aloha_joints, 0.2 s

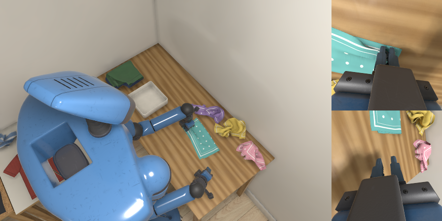R joints 16 -27 126 33 -65 -111, 404 -193 893, 64 33 -70, 76 -11 64, 20. L joints -14 14 84 0 -98 -169, 509 110 818, 0 0 -100, 5 100 0, 9. Torso joints 713. Base. Camera -26 -515 2378, 28 44 -85, 80 -60 -5
[-0.240, 0.242, 1.469, 0.001, -1.713, -2.949, 0.09, 0.274, -0.471, 2.193, 0.568, -1.141, -1.939, 0.22, 0.713, 0.000, 0.000, 0.000]

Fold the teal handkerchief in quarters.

[-0.240, 0.242, 1.467, 0.001, -1.712, -2.949, 0.06, 0.274, -0.471, 2.193, 0.568, -1.141, -1.939, 0.22, 0.713, 0.000, 0.000, 0.000]
